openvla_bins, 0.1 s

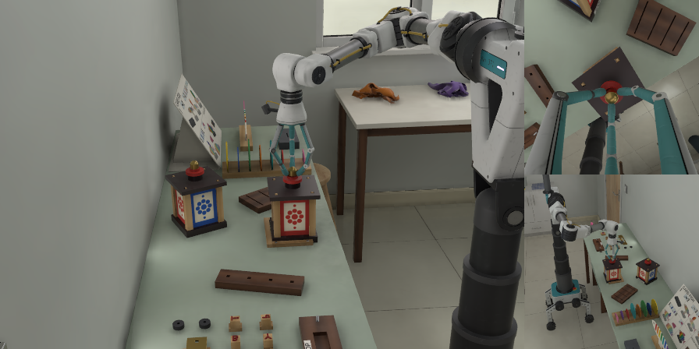R 86 -11 1697, 3 92 40, 88 -21 42, 26, tips 0 -19 199, 17 10 199, -17 9 200. Base. Camera 872, -3 -92 -40

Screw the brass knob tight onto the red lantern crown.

128 128 128 128 128 128 14 128 136 126 119 123 126 137 123 126 128 128 128
